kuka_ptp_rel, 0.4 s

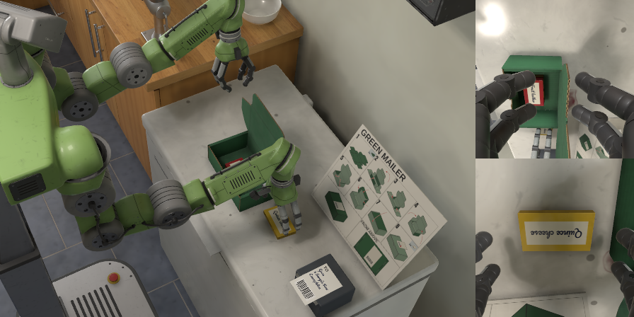R joints 8 3 73 32 48 -131 -45, 577 -262 74, 7 0 -100, 8 100 0, 118, tips 19 -67 146, 18 67 147, -18 67 147, -18 -67 147. L joints -4 35 62 22 88 -165 -96, 622 103 231, -1 -21 -98, 100 -4 0, 37, tips 19 27 147, 18 -26 147, -18 -26 146, -18 26 146. Torso joints 703. Base. Camera -55 -1093 1623, 31 53 -79, 88 -48 2

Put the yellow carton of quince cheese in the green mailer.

R: PTP_REL {A1 0.14, A2 -0.39, A3 -1.61, A4 0.76, A5 -1.42, A6 2.52, A7 -0.36}
R: GRIP(117.9)
L: GRIP(37.4)
